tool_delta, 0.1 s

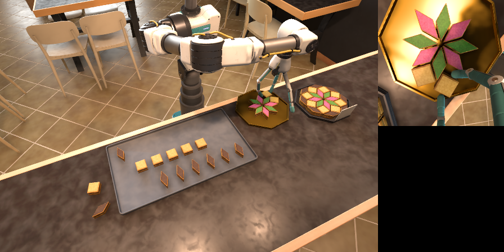R 341 693 756, -6 100 -3, -48 0 88, 121, tips 0 -138 177, 25 15 200, -29 17 200. Base. Camera 721, -3 77 64, 100 4 0

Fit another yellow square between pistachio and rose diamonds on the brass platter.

R503497495500518500500t500501500i500500500m500500500 B500500500
